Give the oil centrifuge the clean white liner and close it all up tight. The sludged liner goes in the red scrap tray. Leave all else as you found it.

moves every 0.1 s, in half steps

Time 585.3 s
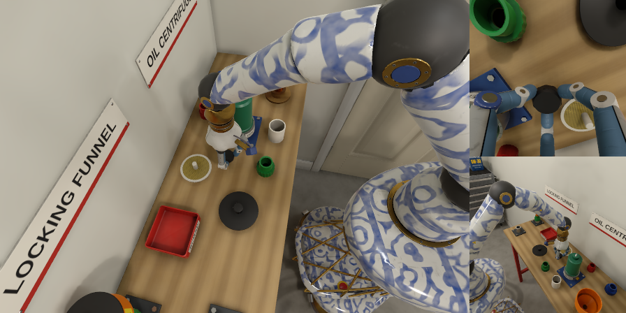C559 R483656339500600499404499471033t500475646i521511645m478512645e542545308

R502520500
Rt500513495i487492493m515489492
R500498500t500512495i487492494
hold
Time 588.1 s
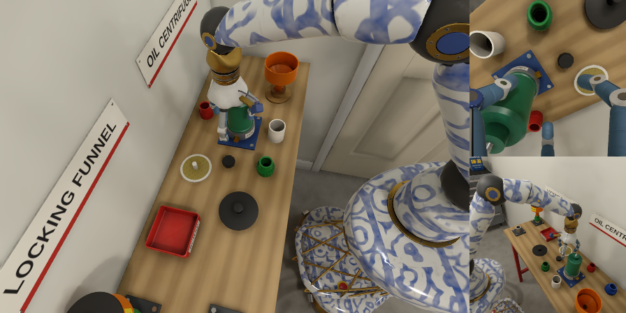C559 R488628353499600499403499474088t500448647i545526647m455526647e551538310

R519422564
R521428566
R519444560
R515466550
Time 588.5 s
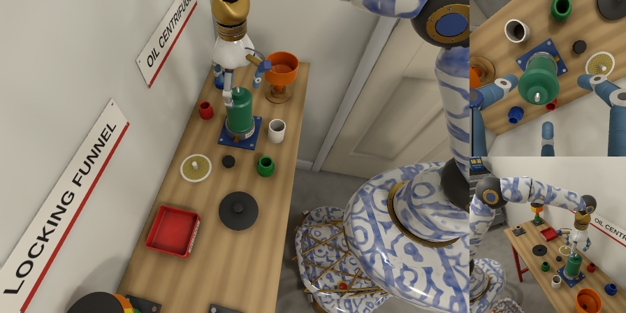C559 R492614366499600499403499474088t500448647i545526647m454526647e554537315

R510492534
R504520518
R500546506
R500566500
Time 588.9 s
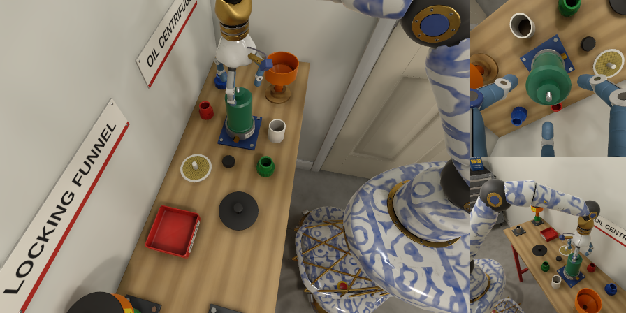C559 R493620370500600499403499474088t500448647i545526647m454526647e553539318

R500562500t500505500i495497500m505497500
R500544500t500511500i491495500m509495500
R500526500t500512500i490494500m510494500
R500512500t500504499i495497499m505497499
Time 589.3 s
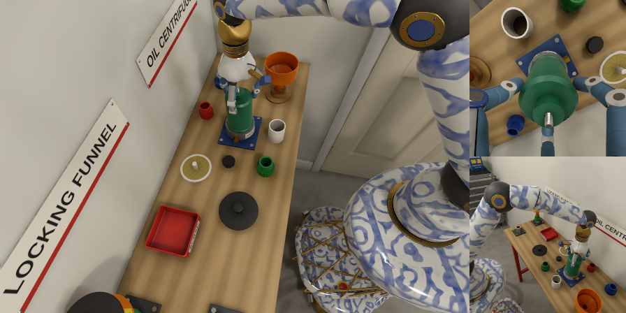C559 R493629370500600499403499474072t500457647i539523647m462522647e551541319

R500504500t500515496i479488494m519489494
Rt500530490i462478483m536479484
Rt500539484i453472473m545474474
Rt500538484m544475475
Rt500536486i455473475m543476477
Rt500534487i457474477m541477479
Rt500533487i458474478m540477479
R500502500t500532488i459474479m539478480
Rm539478481
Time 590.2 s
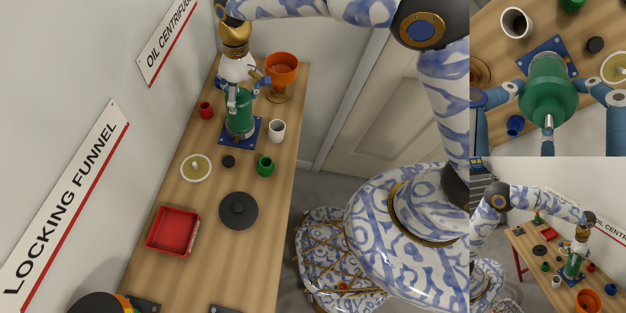C559 R493629370499600499403499474068t500459646i537522646m464521646e551541319

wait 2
R500488500t500531489i460474480
R500474500
R500454500
R500438500
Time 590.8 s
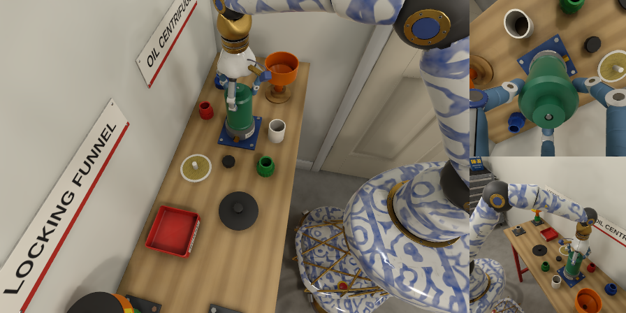C559 R493624370499600500403499474068t500459646i538522646m464521646e552540318

R500420500
R502404500
R502394500
R502394500
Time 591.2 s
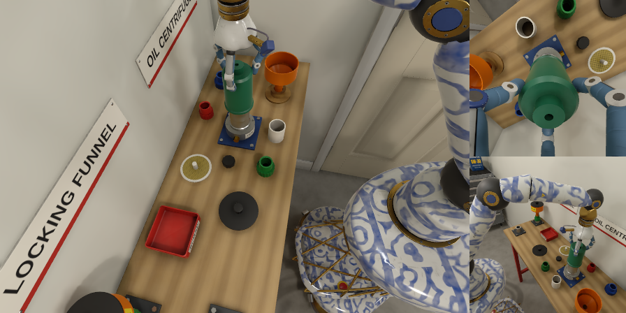C559 R493604370499600500403499474068t500459646i538522646m464521646e555537317

R500406498
R500422492
R496448474500498500500
R495472450
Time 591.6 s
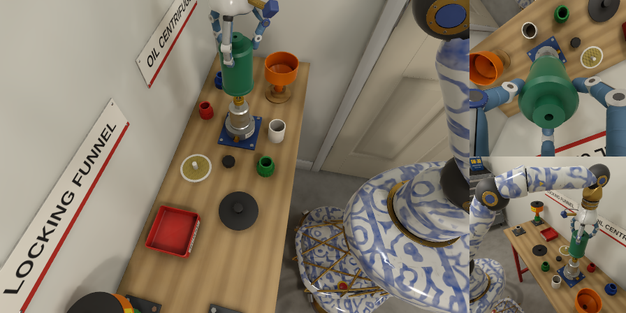C559 R493588368499600500404499474068t500459646i538522646m464521646e556536317

R491494422500496500500
R489510404500496500500
R489522398500496500500
R487528398500496500500
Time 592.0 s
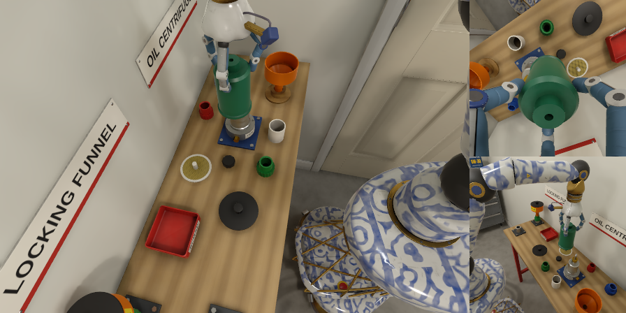C559 R491590348499600500404499471068t500459646i538522646m465521646e561531307

R487534400500494500500
R487538400
R489538400498496500500
R489540402498494500500
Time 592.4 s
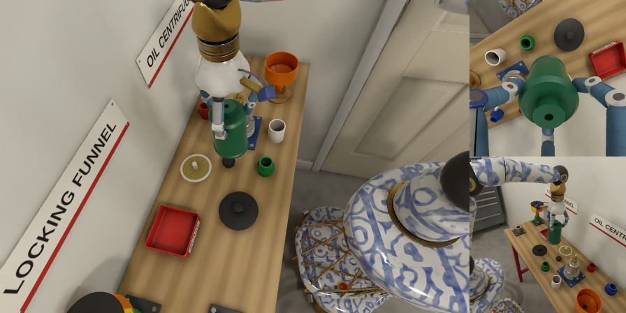C559 R488598326499600500405499468068t500459646i538522646m464521646e565528300

R489544404
R489546404500496500500
R489546404500496500500
R489548408498496500500e486506470
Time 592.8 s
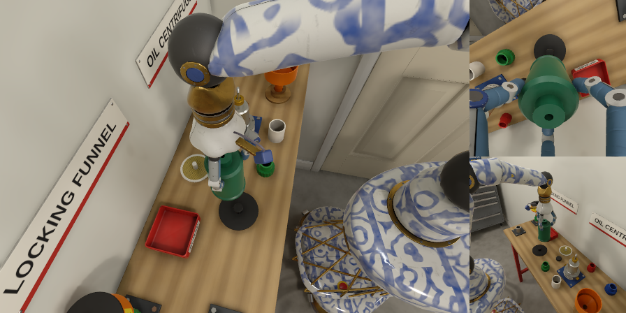C559 R486609305499600501406500465068t500459646i538522646m465521646e565528294

R489552410498494500500
R489554408
R489556412500496500500
R489560416500496500500
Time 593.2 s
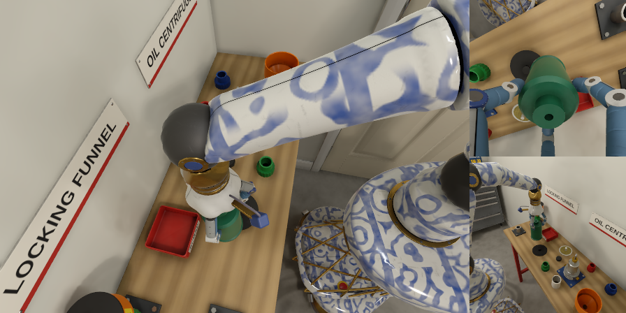C559 R483621285500600500408500462068t500459646i538522646m465521646e560531288

R491564426498496502500
R493564440498496502500
R496552466
R498534488i460474479m538478481
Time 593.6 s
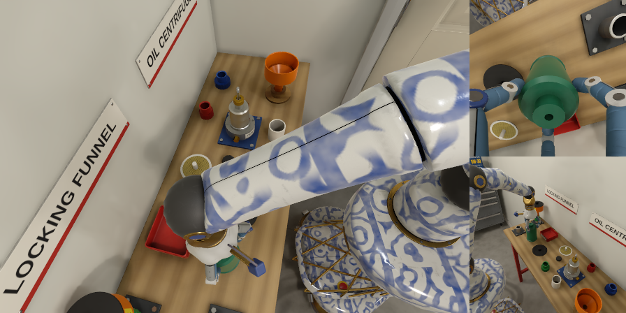C559 R482635272499600500409500459068t500459646i538522646m465521646e554535283

R500514500
hold
hold
hold
hold
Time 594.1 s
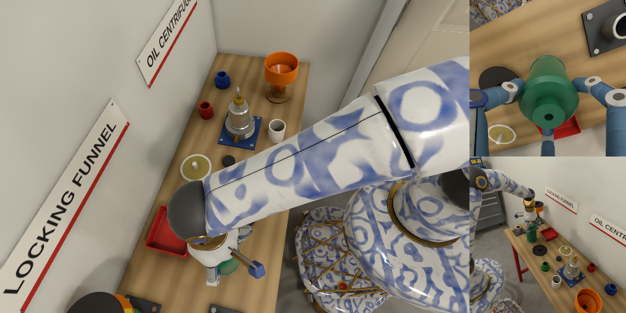C559 R482637272499600500409499459068t500458646i538522646m465521646e553535283

R502506502
R502514502
R502512502
R502510502t500525493i468479487m530482488
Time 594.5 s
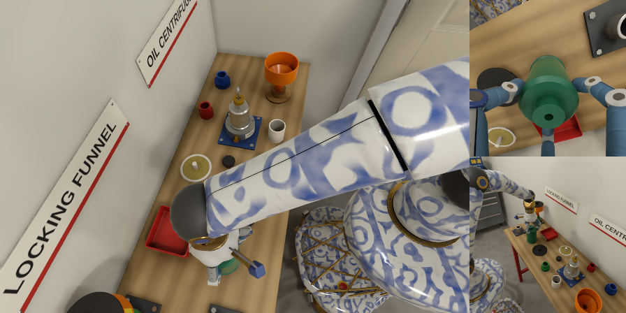C559 R482639273499600500409499460068t500458646i538522646m465521646e553536282

Rt500509499i488492498m511494498
R502502500t500499500i500500501m500500501
Rt500499500i501500500m499501500
Rt500498500i501500500m499501500
